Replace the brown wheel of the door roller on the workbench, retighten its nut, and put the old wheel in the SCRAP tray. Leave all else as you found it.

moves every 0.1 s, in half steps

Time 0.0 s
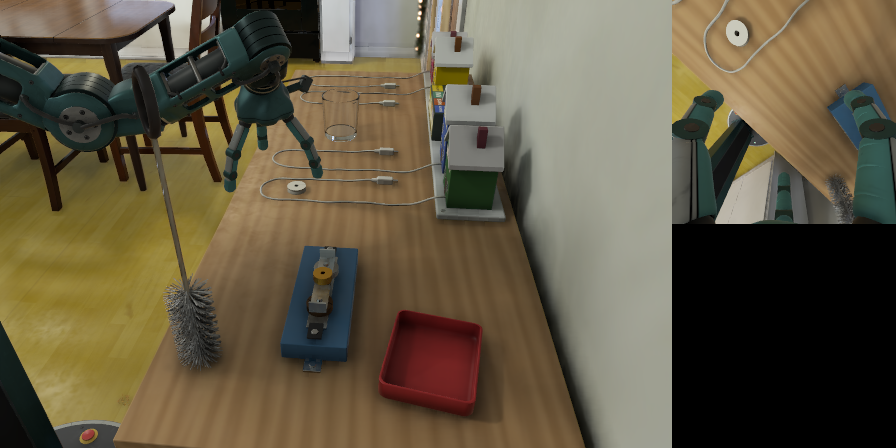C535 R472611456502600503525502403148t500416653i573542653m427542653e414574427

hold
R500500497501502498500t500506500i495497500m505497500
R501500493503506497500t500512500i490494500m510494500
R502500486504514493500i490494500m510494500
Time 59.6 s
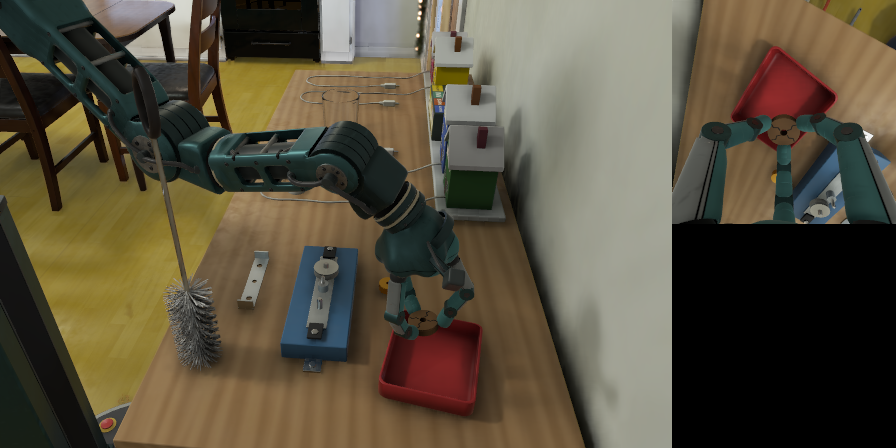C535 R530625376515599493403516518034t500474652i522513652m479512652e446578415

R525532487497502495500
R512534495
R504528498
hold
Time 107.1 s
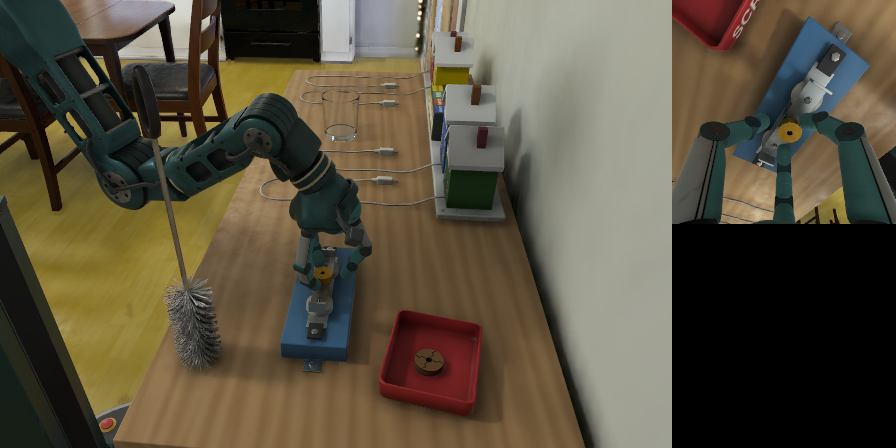C535 R497629408500600500400500509042t500471653i526515654m475514653e425601431

R486498517t500501500i498499499
R471500509i495497499
R467500495i495497499
R479500479i497498499
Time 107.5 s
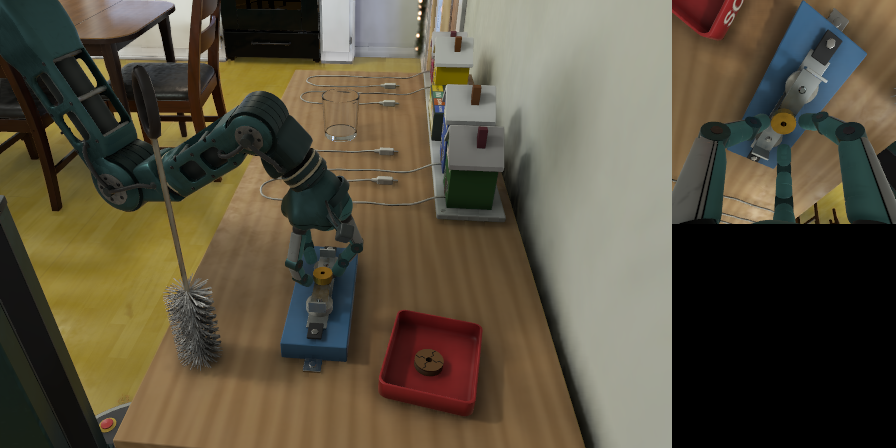C535 R493629409500600500400500509040t500472653i524514653m475514653e421602432

R492500469
R507502464t500504499i501500500
R517502467t500505498
R529498485t500505498
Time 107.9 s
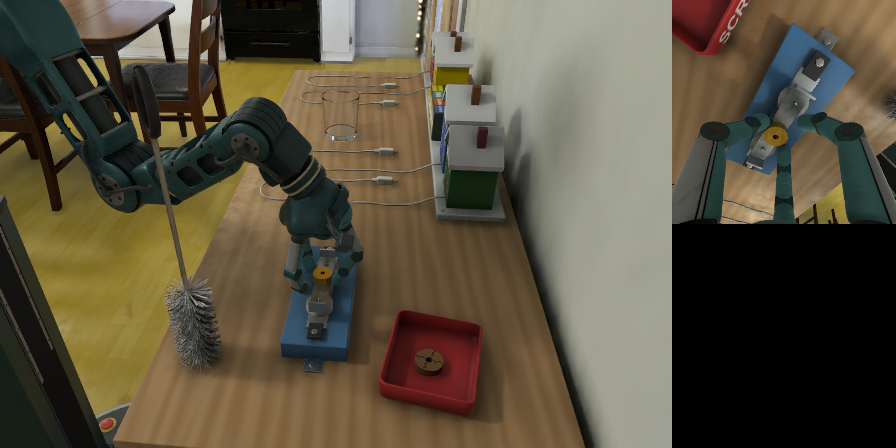C535 R494629403500600500400500508039t500472653i524514652m475514653e423601429

R529498506t500501500
R526498525m504498499
R515500534
R497502534t500499500m504498499
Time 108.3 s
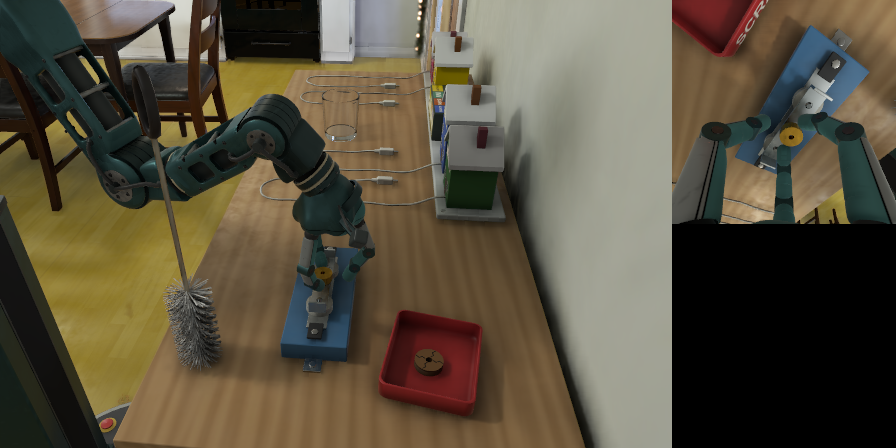C535 R498629407500600500400500508039t500473653i524514653m475514653e426600430

R480502523m501499500
R477502502i496498499
R485500484502498501500i494497499
R495500485500486500500
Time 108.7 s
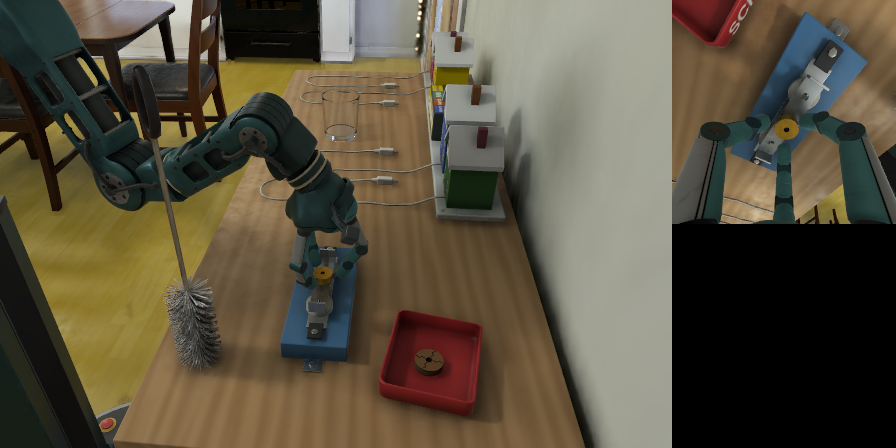C535 R495629407500600500400500508039t500472653i525514653m476514653e423601431

R501500493500468500500i499499500
R503502497500446500500
R500502497500426500500
R500500497500416500500
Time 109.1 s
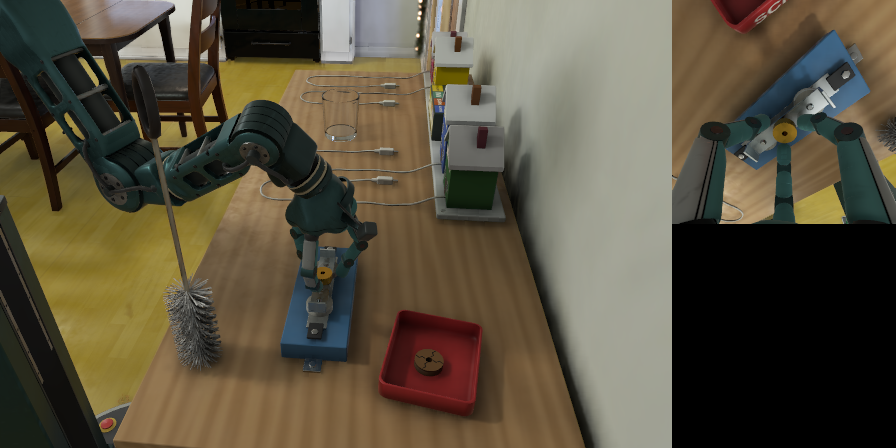C535 R495629406500600500404500472038t500472653i523513653m476514653e425600428

R498498499500414500500
R500498500500414500500
R502500501500418500500
R503500500502436501500
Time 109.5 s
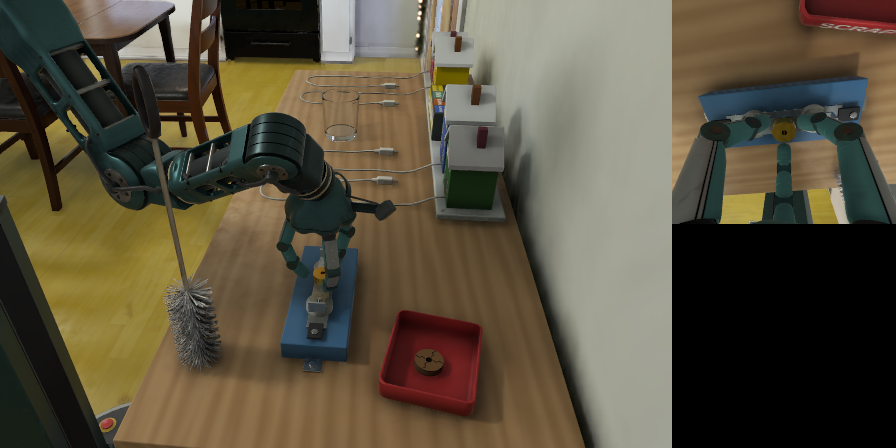C535 R495629406500600500438500421038t500472653i523513653m476514653e430595422

R501500498502456501500
R498500499500476500500
hold
hold
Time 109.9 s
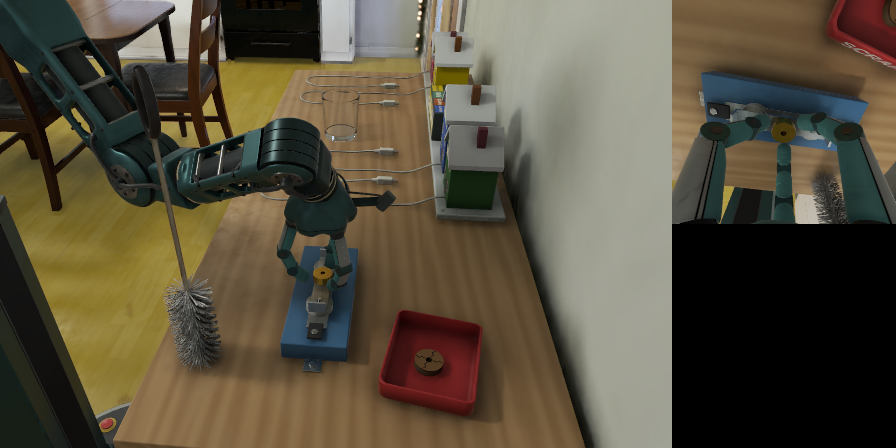C535 R495629406500600500457500410038t500472653i523513653m476514653e433593421

hold
hold
Rt500503500i497498500m503498500
R500502500t500505500i495497500m505497500
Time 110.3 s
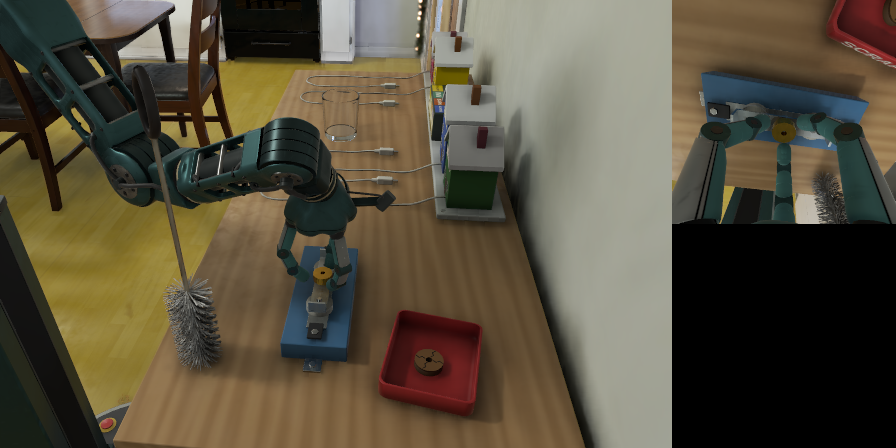C535 R495629406500600500456500410035t500474653i522513653m478513653e433593421

R500502500t500505500
Rt500505500i495497500m505497500
Rt500503499i496498498m504498498
R500500500500504500500t500513494i484491491m516491491
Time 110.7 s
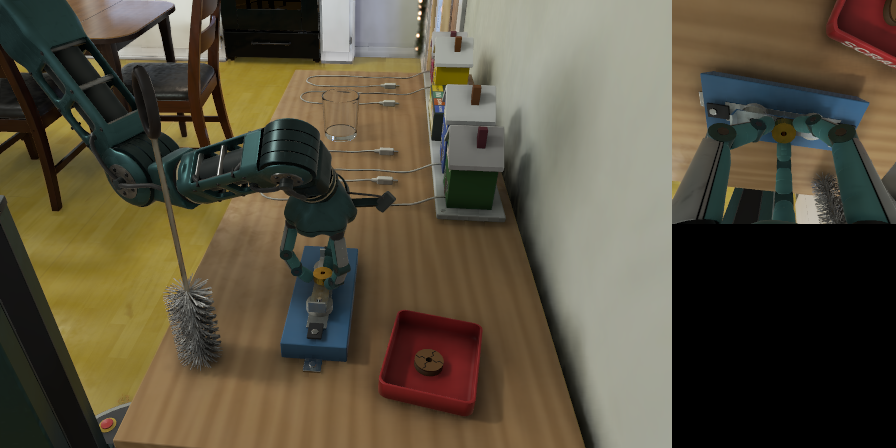C535 R495630406500600500456500410025t500478652i518510653m483510652e433593421

R500500500500518500500t500520490i475485484m524486485
R500500500500538500500t500518491i477486486m522487487
R499498502500560500500t500519490i476486484m523487485
R499498502500576500500i476486485
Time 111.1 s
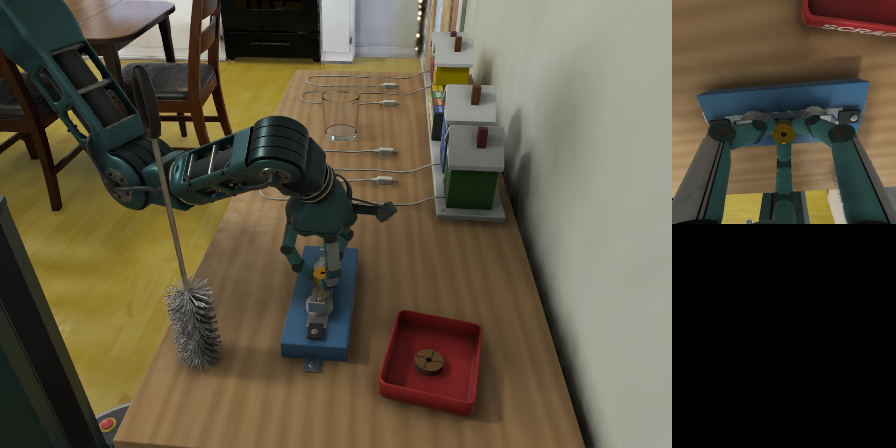C535 R495630406500600500430500429022t500480651i517510651m484509651e430595423

R500498500500584500500t500518491m522487486
R500498500498586499500t500521489i473484482m525485483
R500498500498586499500t500524487i470483479m529483480
R500498500498582499500t500526485i468481475m532482476
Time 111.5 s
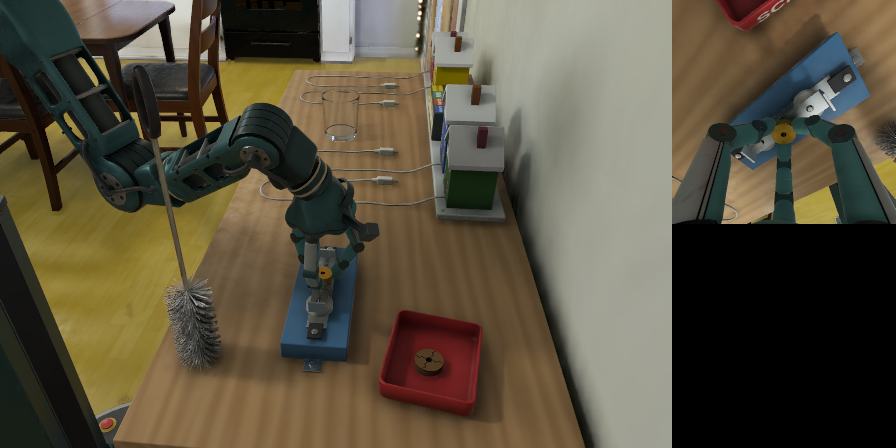C535 R495630406500600500402500482021t500480651i516509651m484509651e425600428

R500498500500570500500
R500498500500554500500i468481476m531482477
R500498500500530500500t500525485
hold
